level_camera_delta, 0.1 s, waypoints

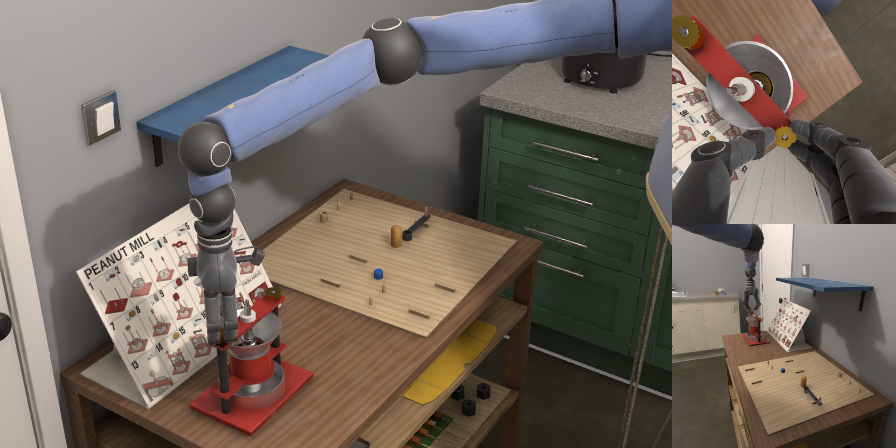R -223 1120 1535, -2 100 -1, 21 0 -98, 18, tips 0 -22 177, 15 18 178, -15 18 178. Base. Camera 2129, -1 51 86, 100 1 0

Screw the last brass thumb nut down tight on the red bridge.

R499501499500548500486t500512496i500495498m500488496 B500500500
